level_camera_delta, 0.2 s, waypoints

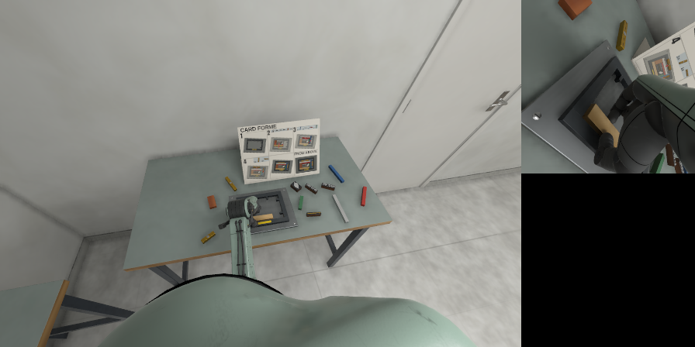R -25 852 440, 38 92 -11, -17 19 97, 9, tips 22 36 129, 24 74 131, 8 54 76, -14 51 67. Base. Head -31 50. Camera 876, 0 77 64, 100 0 0

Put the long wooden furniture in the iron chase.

R499500497500500500491t500506497i501493497m500499500r500500500 B500500500
